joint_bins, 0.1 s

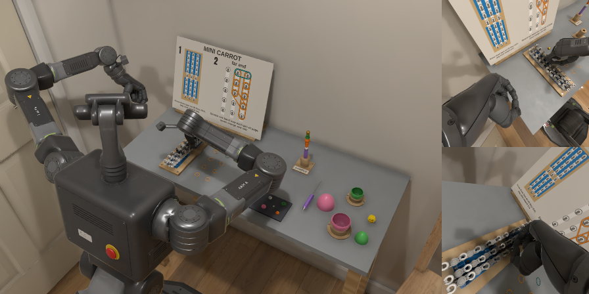R joints 89 13 -79 103 50 -80 57, 490 93 37, 0 1 -100, 85 53 1, 0, tips 16 40 104, 20 50 106, 7 45 63, -10 43 56, -22 42 51. L joints -31 118 39 90 135 -71 9, 467 324 133, -51 -35 -79, -86 30 42, 0, tips 17 -40 106, 20 -51 107, 6 -44 68, -10 -42 60, -22 -40 55. Torso joints 168. Base. Camera -419 -680 1132, 59 42 -69, 54 -84 -5

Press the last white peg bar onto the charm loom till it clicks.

129 128 129 128 129 127 128 0 128 128 128 128 128 128 128 128 128 128 128 128 128 128 128 128 128 128 128 128 128 128 0 128 128 128 128 128 128 128 128 128 128 128 128 128 128 128 128 128 128 128
